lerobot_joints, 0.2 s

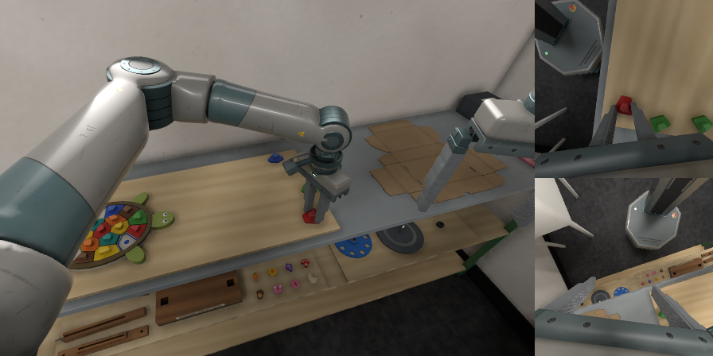R joints 103 52 -76 129 -68 103 -100, 439 -243 262, 0 0 -100, 0 100 0, 128. L joints 92 13 -103 98 -90 78 -140, 563 -21 35, 0 0 -100, 70 71 0, 33. Torso joints 647. Base. Camera 136 15 575, 69 14 -71, 20 -98 0
{"right_j1.pos": 102.9, "right_j2.pos": 51.9, "right_j3.pos": -76.1, "right_j4.pos": 128.8, "right_j5.pos": -68.4, "right_j6.pos": 103.3, "right_j7.pos": -99.6, "right_grip.pos": 100, "left_j1.pos": 91.8, "left_j2.pos": 13.0, "left_j3.pos": -102.6, "left_j4.pos": 97.6, "left_j5.pos": -90.0, "left_j6.pos": 77.6, "left_j7.pos": -140.2, "left_grip.pos": 26, "t1.pos": 646.9, "forward.pos": 0.0, "left.pos": 0.0, "turn_left.pos": 0.0}

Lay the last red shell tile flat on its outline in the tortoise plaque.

{"right_j1.pos": 102.9, "right_j2.pos": 51.9, "right_j3.pos": -76.1, "right_j4.pos": 128.8, "right_j5.pos": -68.4, "right_j6.pos": 103.3, "right_j7.pos": -99.7, "right_grip.pos": 100, "left_j1.pos": 91.7, "left_j2.pos": 12.9, "left_j3.pos": -102.6, "left_j4.pos": 97.5, "left_j5.pos": -90.0, "left_j6.pos": 77.6, "left_j7.pos": -140.2, "left_grip.pos": 0, "t1.pos": 646.9, "forward.pos": 0.0, "left.pos": 0.0, "turn_left.pos": 0.0}
